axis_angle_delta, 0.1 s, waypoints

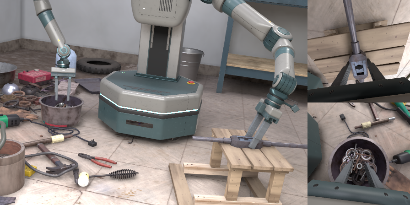R 188 -457 135, 31 14 -94, 41 -91 0, 50. L 596 511 233, 9 -33 -94, 97 26 0, 58. Camera 2008 355 780, -94 -16 -30, -20 97 11

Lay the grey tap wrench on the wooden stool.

right position: 0.3 0.0 1.0; rotation: 0.22 -0.96 0.18 0.1; gripper: 5.3
left position: 0.0 0.0 0.0; rotation: -0.42 0.09 -0.90 0.5; gripper: 4.8
